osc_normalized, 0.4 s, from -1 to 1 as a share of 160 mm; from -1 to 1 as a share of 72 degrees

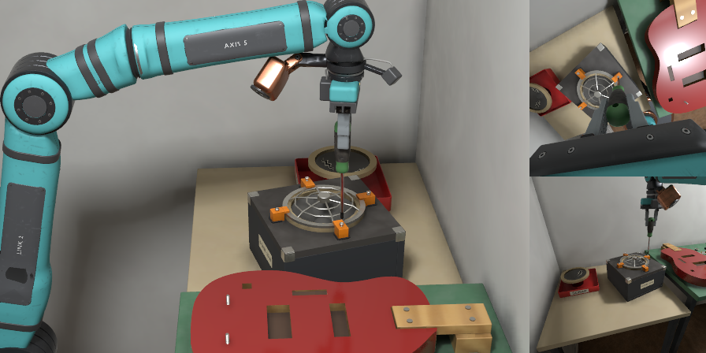R 617 -356 1110, 0 0 -100, -71 -70 0, 31. Base. Camera -357 -1456 1814, 52 72 -47, 81 -59 -2

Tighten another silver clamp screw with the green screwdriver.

[0.000, -0.002, -0.065, 0.001, 0.001, -0.006, 0.59, 0.000, 0.000, 0.000]
